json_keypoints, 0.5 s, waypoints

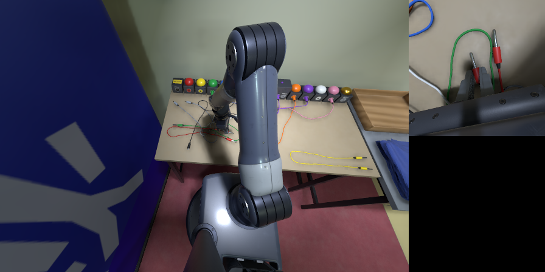R 427 75 21, -7 -28 -96, -98 18 2, 13. Base. Head 5 62. Camera 5 160 728, 47 4 -88, 9 -100 0
{"arm": {"points": [434.9, 108.6, 136.1, 442.6, 72.4, 20.8, 410.5, 78.4, 21.4]}, "base": [0.0, 0.0, 0.000], "head": [0.087, 1.080]}

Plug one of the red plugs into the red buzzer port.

{"arm": {"points": [431.6, 111.2, 133.7, 446.0, 73.9, 18.8, 406.5, 81.2, 18.5]}}
